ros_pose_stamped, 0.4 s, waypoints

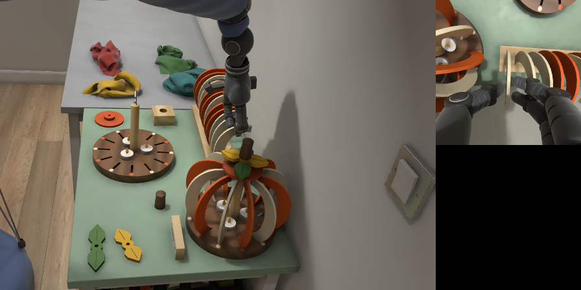R 910 -179 185, 18 11 -98, -2 99 11, 12, tips 0 -18 177, 15 16 178, -15 17 178. Base. Camera 580 -1170 830, 23 79 -57, 97 -19 13
pose: {position: {x: 0.9104, y: -0.1791, z: 0.1853}, orientation: {x: -0.005, y: 0.994, z: 0.055, w: 0.089}}
gripper: {position: 0.0115}
thumb: {thumb_x: 0.0000, thumb_y: -0.0175, thumb_z: 0.1766}
index: {index_x: 0.0152, index_y: 0.0163, index_z: 0.1776}
middle: {middle_x: -0.0152, middle_y: 0.0166, middle_z: 0.1780}
base: {forward: 0.0000, left: 0.0000, turn_left: 0.000}

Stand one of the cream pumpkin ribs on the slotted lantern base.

pose: {position: {x: 0.9105, y: -0.1815, z: 0.1833}, orientation: {x: -0.005, y: 0.994, z: 0.054, w: 0.090}}
gripper: {position: 0.0127}
thumb: {thumb_x: 0.0000, thumb_y: -0.0184, thumb_z: 0.1769}
index: {index_x: 0.0152, index_y: 0.0178, index_z: 0.1769}
middle: {middle_x: -0.0152, middle_y: 0.0176, middle_z: 0.1775}
